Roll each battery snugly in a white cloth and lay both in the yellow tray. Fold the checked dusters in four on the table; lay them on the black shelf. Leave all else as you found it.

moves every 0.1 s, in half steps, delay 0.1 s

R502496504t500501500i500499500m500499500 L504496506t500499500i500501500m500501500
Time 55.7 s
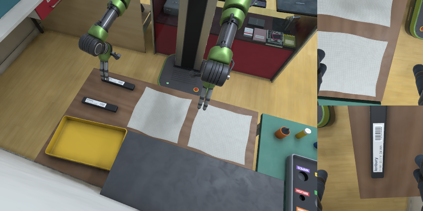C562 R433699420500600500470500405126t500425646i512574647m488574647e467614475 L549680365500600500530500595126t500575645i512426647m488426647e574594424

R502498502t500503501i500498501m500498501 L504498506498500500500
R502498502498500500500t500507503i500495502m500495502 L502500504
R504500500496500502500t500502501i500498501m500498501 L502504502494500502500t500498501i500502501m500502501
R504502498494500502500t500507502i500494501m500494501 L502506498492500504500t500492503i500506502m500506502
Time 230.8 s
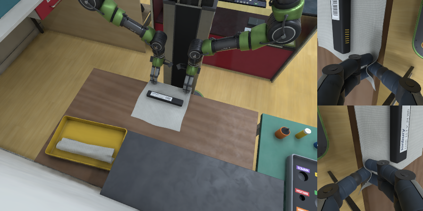C562 R491721412478578441474437427000t500493646i512501647m488501647e430618450 L536721396479578441527563573000t500505646i512496647m488496648e612619396

R500490498504500498500 L500490496506500498500
R498484496508502496500 L498484494510502496500
R498478494512502494500 L498478492514502494500
R496474488516502494500 L496474488518502494500
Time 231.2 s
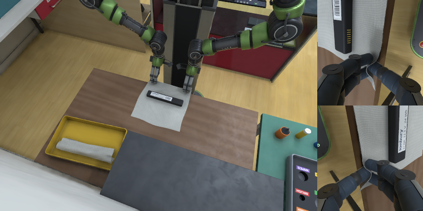C562 R491720412479580444473440425000t500493645i512501647m488501647e430617453 L535720396479580444528560575000t500505646i512496647m488496648e613619398

R496470486520500492500 L494470484522500494500
R496470482522500492500 L492470482522500494500
R494470482522500492500 L492470478522500492500
R494472478522500490500 L492472476522500492500
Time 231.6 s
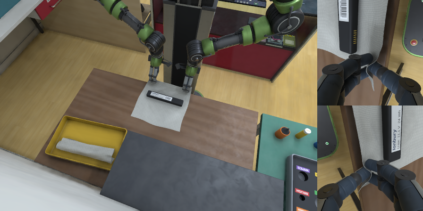C562 R490715410483587453470450419000t500493645i512501647m488501647e433616465 L534715394482587454530550581000t500505646i512496647m488496648e615619408

R492472474522500490500 L492474474524500492500
R489474470524500492500 L490476472524500492500
R489478470524500492500 L489478470524500492500
R489484468524500492500 L487484468522500490500
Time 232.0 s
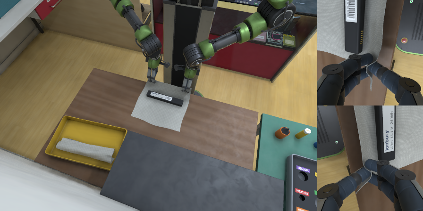C562 R488711406488593465467463413000t500493645i512501647m488501647e445617475 L533711390487593466532537587000t500505646i512496647m488496648e611620417

R487488466522500494500 L487488468522500490500
R487492464522500494500 L487492466522500490500
R487494464522500494500 L487494464522500492500
R487496464522500492500 L487496462522500492500
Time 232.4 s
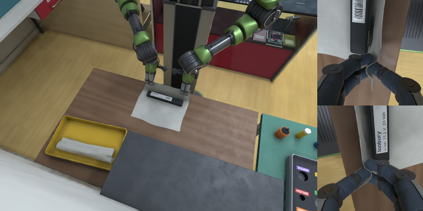C562 R487709401492597477466476409000t500493645i512501647m488501647e457620474 L531709385492597478534524591000t500505646i512496647m488496648e602623421

R485498464522500492500 L487498462520500492500
R485500464520500494500 L487500464520500492500
R485502464520500494500 L487502464518500492500
R487508466518500496500 L487508466518500492500
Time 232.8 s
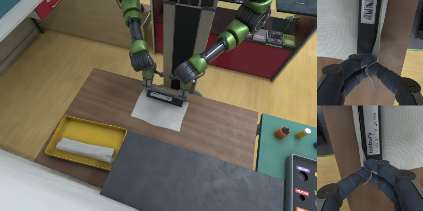C562 R484709395497599489465488407000t500493645i512501647m488501647e465623466 L529709379496599490535511593000t500505646i512496647m488496648e592625419

R487512466518500494500 L487512468518500494500
R489518470518500494500 L489518470518500494500
R492520474518500494500 L490520474516500494500
R494522480514500496500 L492522478512500496500
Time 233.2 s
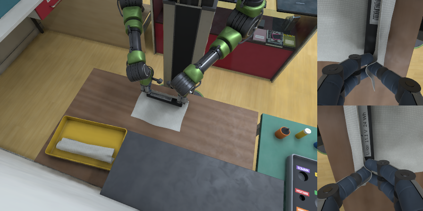C562 R483711390500600499465499406000t500493645i512501647m488501647e469626456 L527712374500600500535500594000t500505646i512496647m488496648e582627413

R494522486 L494522486508500496500
R496520492 L498520492
R498516496502500500500 L498516496
hold
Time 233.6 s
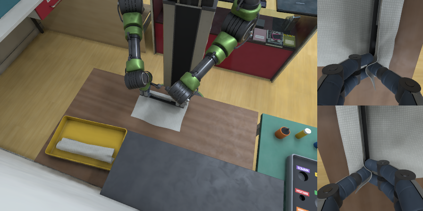C562 R482715388502600504465505406000t500493645i512501647m488501647e470627449 L526715371502600505535495593000t500505646i512496647m488496648e577627408

hold
hold
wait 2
R500500500 L500500500
R500500498 L500500498t500477487
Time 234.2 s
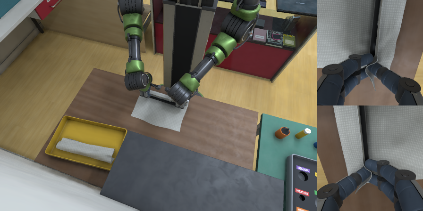C562 R481716387502600505465505406000t500493645i512501647m488500647e470627447 L526716371502600505535495593000t500505646i512496647m488496648e576627407

R500500494498500500500t500515492i500489494m500490494 L498500494500498502500t500484491i500513493m500513492
R498500492t500506497i500498497m500499497 L498500490t500494496i500505497m500505496
R496500488t500493500i500512500m500512500 L496500488t500509499i500491499m500491498
R496500486496500502500t500498500i500506500m500507500 L496500486498500502500t500504500i500497499m500497499
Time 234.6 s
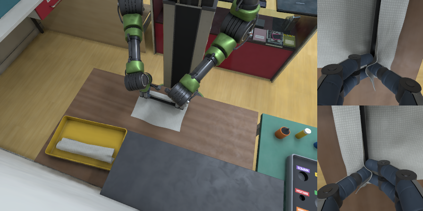C562 R481716386502600504465505406000t500493645i512503646m488502646e470627447 L525716370501600505535495594000t500505645i512495647m488495647e575627406

R496500484t500488501i500515500m500515500 L494500484496500502500t500512501i500488500m500489500
R496502484494500502500t500495500i500506500m500507500 L494502482494500502500t500506501i500495501m500494501
R494504484494500502500t500490500i500510500m500511500 L494504482494500502500t500510500i500490500m500489500
R494506484494500502500t500496500i500504500m500504500 L494506482494500502500t500503500i500497500m500496500
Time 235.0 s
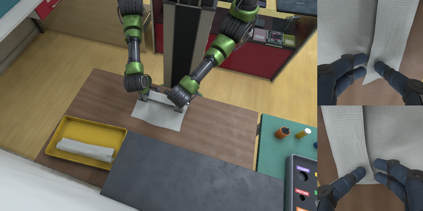C562 R480716383501600502465502406013t500485645i512514646m488514646e470627445 L524717367500600503535497594011t500515646i512486647m488486647e574627405

R494510482t500492500i500508500m500507500 L494510482t500508500i500492500m500492500
R494512480t500496500i500505500 L494512480t500504500i500496500m500497500
R494510478496500500500t500493500i500507500m500507500 L494512480496500500500t500508500i500492500m500493500
R494506478496500502500t500496500 L494510478494500502500t500505500i500496500m500497500
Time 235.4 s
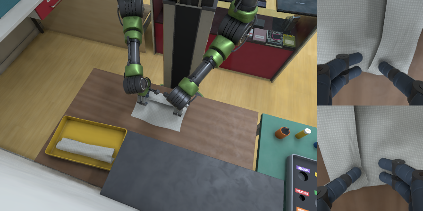C562 R479718380500600500465500406027t500478645i512521646m488521646e470627443 L523717364500600501535499594025t500521645i512480647m488480647e572627403

R494500478492500502500t500494500i500505500m500505500 L494508478492500502500t500510500i500494500m500494500
R494496478490500504500t500494500i500504500m500504500 L496500480490500504500t500509501
R494490482488500504500t500496500m500503500 L496490482488500504500i500496500m500495500
R496484488490500504500t500497500i500503500m500503500 L498484488490500504500i500496500m500496500
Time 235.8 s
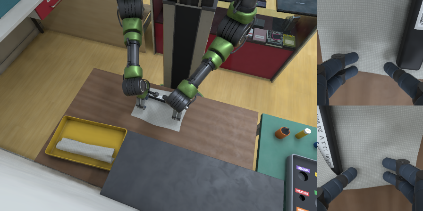C562 R478718376499600496465496406039t500471645i512527646m488527646e470627441 L522718359498600497535504594039t500530645i512474647m488474647e571627402

R496478492492500504500 L498480490492500502500
R498474494494500502500t500498500i500503500m500503500 L498474492492500502500i500497500m500497500
R498472494494500502500 L498472494
R500472496 L498472496496500502500t500501500
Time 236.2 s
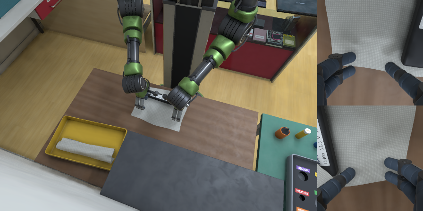C562 R477715374497600491465491407044t500469645i512530646m488530646e470627443 L521715357497600492534509593044t500531646i512470647m488470647e573627404

R500476498 L500476498i500499500
R500480500 L500480500
hold
hold
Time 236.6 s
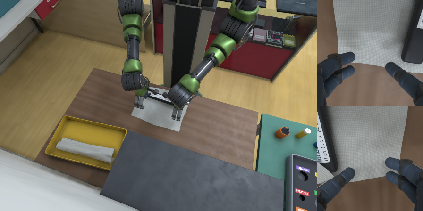C562 R477711374497599490465489407046t500468645i512531646m488531646e470627445 L521711357496600491534510593045t500532646i512469647m488469647e574627405

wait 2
R504500502 L504498504
R508500506t500501500 L508498510
R514500510t500500501 L514500518
R520498514502502500500t500500501 L520500524
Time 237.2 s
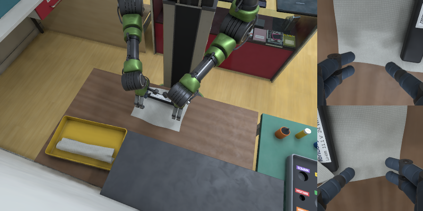C562 R477711374497599490465489407046t500468645i512531646m488531646e470627445 L522711357496600491534510593045t500532646i512469647m488469647e574627406

R524498518t500504500i500497500m500497500 L525500530500500498500
R526498520t500501499i500499500m500500501 L527500532502500498500
R526500520502500498500m500499500 L527500532
R526500520504500498500t500499500i500499500m500499500 L527500534504500498500
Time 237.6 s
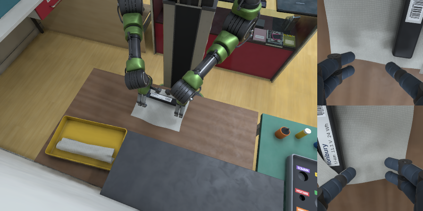C562 R481711376496600491465490407042t500470646i512529646m488529646e470627447 L525711361496600491534510593045t500532646i512469647m488469647e578627409

R524502522 L527500534
R522502524504500498500i500499500 L525502534504502498500
R520502524504500498500t500504499i500497499m500497499 L523502532
R518502524504500498500t500502500i500499500m500499500 L519502530504500498500
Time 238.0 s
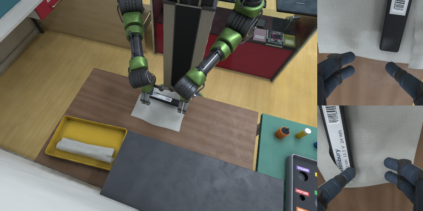C562 R485711379497600493464492407043t500469645i512529646m488529647e469627448 L529711366497600493535508593045t500532646i512469647m488469647e581627413

R516502524506500498500t500503500i500498500m500498500 L517502530504500498500
R514504524t500500501i500501501m500500501 L515504530504500498500
R512506524506500498500 L515506530504500498500
R510510526t500499500 L513510530506500498500
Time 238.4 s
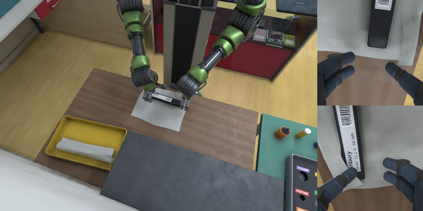C562 R488712383498600495464495407038t500472645i512527646m488527646e469627449 L532712371498600495535505593045t500532646i512469647m488469647e584627415

R510516528506500498500 L511516530506500498500
R508524528506500498500 L508524528506500498500
R506530520 L506530520
R504532512 L502532512504500500500
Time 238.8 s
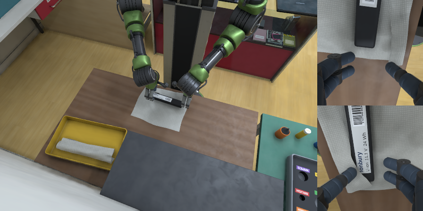C562 R489714387499600499464498407040t500471645i512528647m488528647e468627450 L534714376500600498535502594045t500532646i512469647m488469647e585626416

R502532506 L502532506502500500500
R502530504 L500530502
R500524502 L500526502
R500518500 L500520502
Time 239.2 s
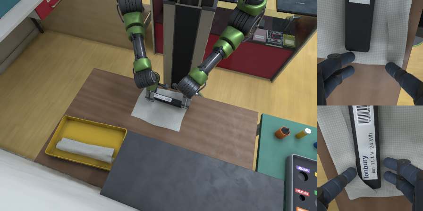C562 R490720389500600500464500407040t500471645i512528647m488528647e469627449 L534720377500600500535500594045t500532646i512469647m488469647e584627415

R500512500
hold
hold
hold
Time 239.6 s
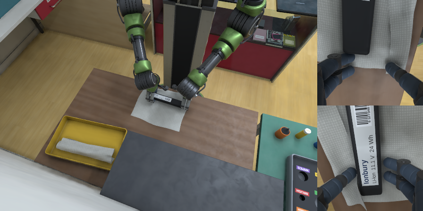C562 R490722389500600500464499407040t500471645i512528647m488528647e469627448 L534722377500600500535500594045t500532646i512469647m488469647e583627414

hold
R500500502502500498500 L502500504
R500502502 L502502508
L502504508
R498504500 L502506506502500500500
